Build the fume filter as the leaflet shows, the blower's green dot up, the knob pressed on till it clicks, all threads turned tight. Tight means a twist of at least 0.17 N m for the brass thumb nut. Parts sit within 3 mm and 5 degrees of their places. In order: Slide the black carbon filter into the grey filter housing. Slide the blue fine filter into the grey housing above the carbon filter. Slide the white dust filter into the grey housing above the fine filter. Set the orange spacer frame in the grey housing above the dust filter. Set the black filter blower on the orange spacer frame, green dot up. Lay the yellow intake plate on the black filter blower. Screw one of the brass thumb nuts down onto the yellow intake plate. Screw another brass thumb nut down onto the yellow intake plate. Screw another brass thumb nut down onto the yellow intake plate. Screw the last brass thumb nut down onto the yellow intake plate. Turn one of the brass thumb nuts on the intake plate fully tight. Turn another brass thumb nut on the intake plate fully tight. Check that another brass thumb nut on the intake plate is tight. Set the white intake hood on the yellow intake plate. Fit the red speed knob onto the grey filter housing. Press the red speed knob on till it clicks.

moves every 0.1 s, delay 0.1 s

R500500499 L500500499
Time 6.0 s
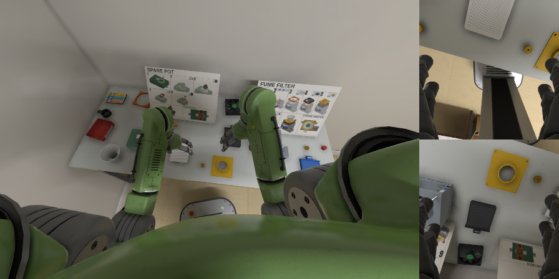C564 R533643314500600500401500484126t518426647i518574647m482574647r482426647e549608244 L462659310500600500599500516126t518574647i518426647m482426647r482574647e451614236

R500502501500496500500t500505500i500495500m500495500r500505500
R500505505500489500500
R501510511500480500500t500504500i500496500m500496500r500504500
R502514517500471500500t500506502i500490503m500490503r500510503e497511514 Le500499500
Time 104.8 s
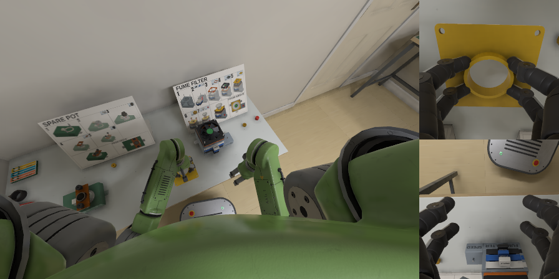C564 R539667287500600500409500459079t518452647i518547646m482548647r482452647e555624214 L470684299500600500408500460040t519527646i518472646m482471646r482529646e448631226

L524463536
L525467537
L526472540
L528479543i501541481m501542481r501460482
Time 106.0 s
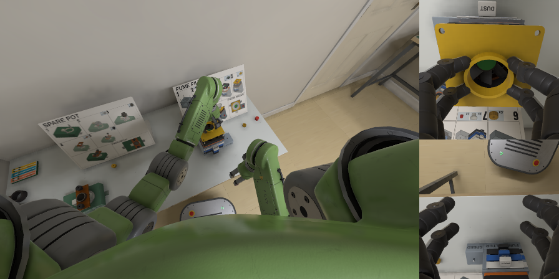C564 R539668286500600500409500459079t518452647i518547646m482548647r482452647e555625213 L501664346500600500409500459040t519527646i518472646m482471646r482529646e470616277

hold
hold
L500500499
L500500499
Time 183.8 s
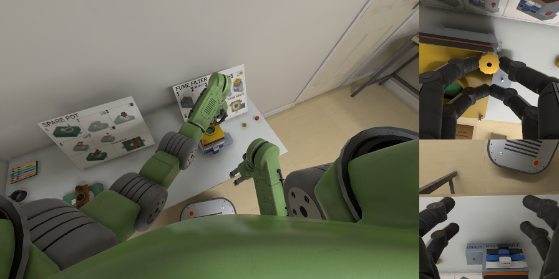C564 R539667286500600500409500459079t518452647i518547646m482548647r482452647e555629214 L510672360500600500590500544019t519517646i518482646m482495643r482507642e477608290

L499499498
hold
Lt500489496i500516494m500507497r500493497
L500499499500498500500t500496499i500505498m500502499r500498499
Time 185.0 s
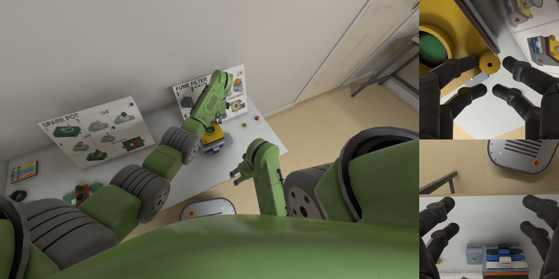C564 R539667286500600500409500459079t518452647i518547646m482548647r482452647e555629214 L512672363500600500512500599030t519523647i518477647m482489644r482513643e479606293

L497499507500440500500m500491503r500507503
L495499507500440500500r500505502
L493499506500440500500t499500500m500497501
L492499504500440500500m500498500r500502500
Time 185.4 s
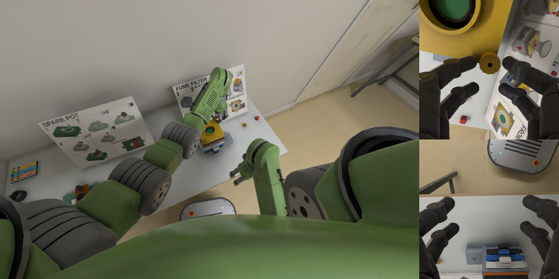C564 R539667286500600500409500459079t518452647i518547646m482548647r482452647e555629214 L511672367500600500432500574029t519523647i518477647m482479647r482521647e479603297

L491499503500440500500
L490499501501440500500
L490499499501440500500
L490500496500440500500
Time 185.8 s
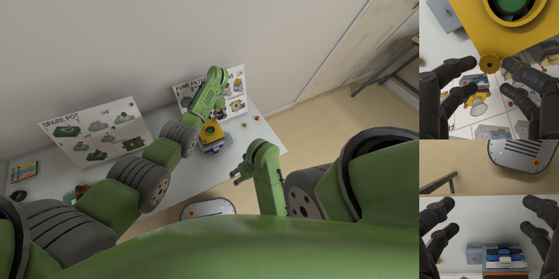C564 R539667286500600500409500459079t518452647i518547646m482548647r482452647e555629214 L508672368500600500400500496029t518523647i518477647m482478647r482522646e478604297

L491499495500440500500
L492499494500440500500
L494499492500440500500
L495499491500441500500
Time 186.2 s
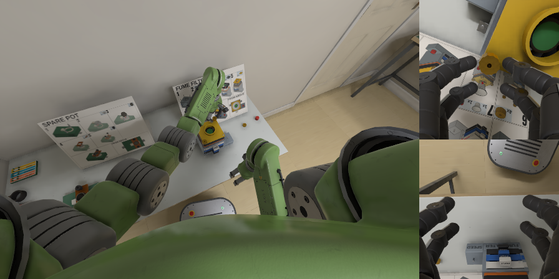C564 R539667286500600500409500459079t518452647i518547646m482548647r482452647e555629214 L505672367500600500439500421029t518523647i518477647m482478647r482522646e476608296

L496500491500444500500
L498499494500464500500
L499499497500486500500
hold
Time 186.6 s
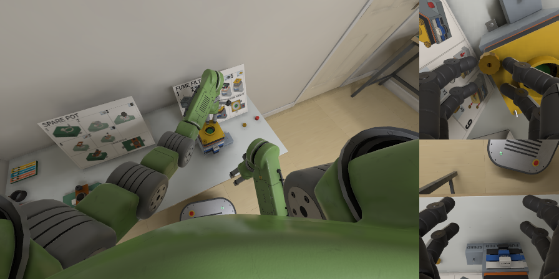C564 R539667286500600500409500459079t518452647i518547646m482548647r482452647e555629214 L504672364500600500496500400029t518523647i518477647m482478647r482522646e474612293

hold
L499500499500502500500t500497500i500503500m500503500r500497500
Lt500494500i500505500m500505500r500495500
L499499498501502500500i500505500m500505500
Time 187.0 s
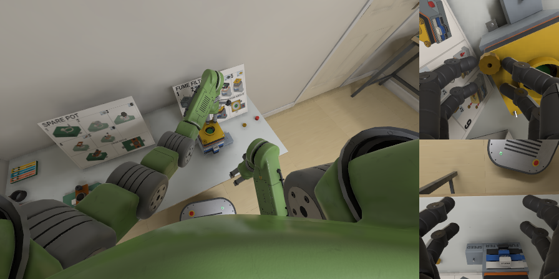C564 R539667286500600500409500459079t518452647i518547646m482548647r482452647e555629214 L504672364500600499497499400026t518521647i518479647m482479647r482521646e474612293

L499499499501503500500t500494500i500505500m500505500r500495500
L499499499500503500500t500500499i500501500m500505500r500495500
L499499500500506500500t500498499i500503499m500501500r500499500
L500500503500525500500t500492497i500510496m500507497r500493497
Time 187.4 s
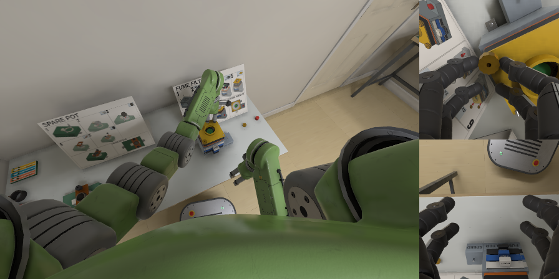C564 R539667286500600500409500459079t518452647i518547646m482548647r482452647e555629214 L503672364500600500493500400022t518518647i518480647m482485647r482515647e474612293

L502500506500546500500t500487495i500518493m500514494r500487494
L504499507500557500500t500484494i500522491m500517492r500483492
L505499506500560500500r500488495
L507499505500560500500m500508496r500492497
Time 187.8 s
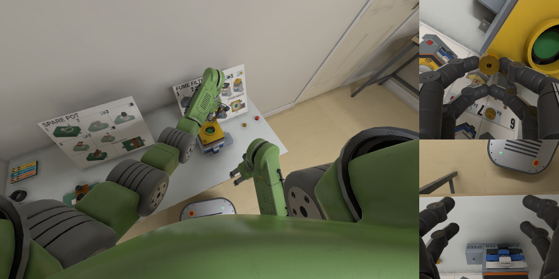C564 R539667286500600500409500459079t518452647i518547646m482548647r482452647e555629214 L505672367500600500434500425019t518517647i518482646m482494642r482506642e475609295

L508499503500559500500
L509498501500560499500
L509498499500560499500
L509499497500560500500
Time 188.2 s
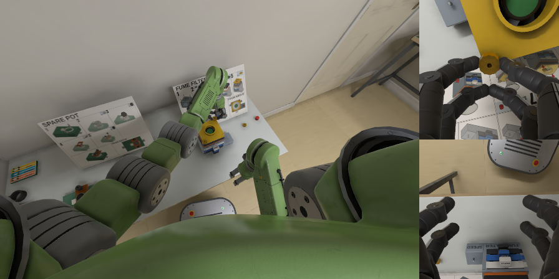C564 R539667286500600500409500459079t518452647i518547646m482548647r482452647e555629214 L508672368500600500400500502019t518517647i518482646m482494642r482506643e477604297

L509499495500559500500
L508499493500559500500
L506499492500559499500
L504498490500560499500
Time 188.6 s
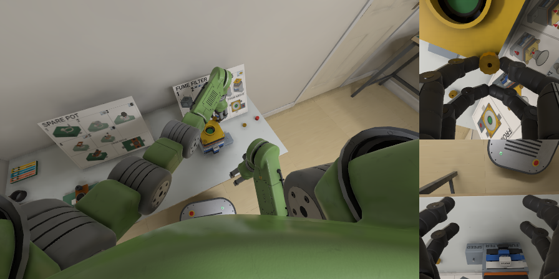C564 R539667286500600500409500459079t518452647i518547646m482548647r482452647e555629214 L512672367500600500436500577019t518517647i518483646m482494642r482506643e479603297

L503499489500560500500
L501499489500559500500
L499499489500559500500
L496499489500560500500
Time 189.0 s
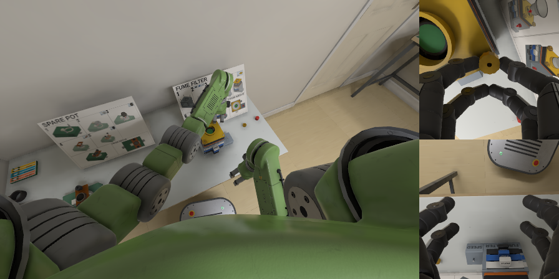C564 R539667286500600500409500459079t518452647i518547646m482548647r482452647e555629214 L513672363500600500516500599019t518517647i518483646m482494642r482506643e479605294

L495499490500560500500
L493499492500559500500
L492498493500555500500
L494498495500536500500
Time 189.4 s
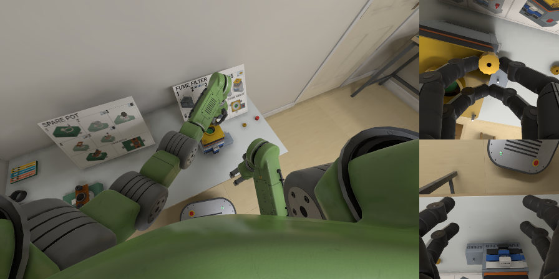C564 R539667286500600500409500459079t518452647i518547646m482548647r482452647e555629214 L511672360500600500585500552019t518517647i518482647m482494642r482506643e477607290

hold
L499499498
L500499498500500500500
hold
Lt500488495i500515494m500506497r500494497
L500499499500498500500t500496498i500505498m500502499r500498499
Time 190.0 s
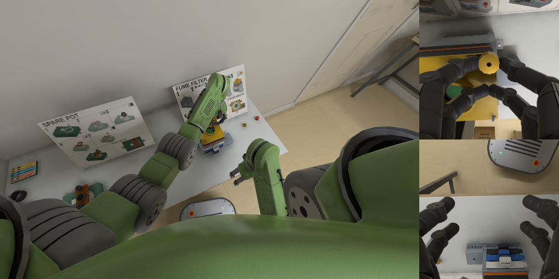C564 R539667286500600500409500459079t518452647i518547646m482548647r482452647e555629214 L510672359500600500595500532019t518517647i518482647m482494642r482506643e477607289

L500499499500493500500t500501500i500499500m500499500r500501500
L502499501500474500500t500502500m500499500r500501500
L505499503500453500500t500502500i500499500m500498500r500502500
L506499506500442500500t500502500i500498500m500498500r500502500
